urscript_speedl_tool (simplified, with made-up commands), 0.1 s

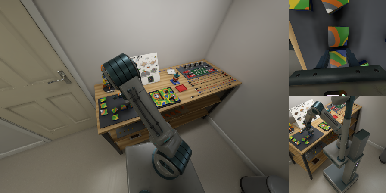R -139 683 489, 1 100 0, -38 0 92, 45. Base. Camera 715, 0 75 66, 100 0 0

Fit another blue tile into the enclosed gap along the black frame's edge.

speedl(in_tool([-0.003, 0.000, 0.002, 0.00, 0.00, 0.00]), a=5)
rq_move(175)
set_base([0.000, 0.000, 0.00])
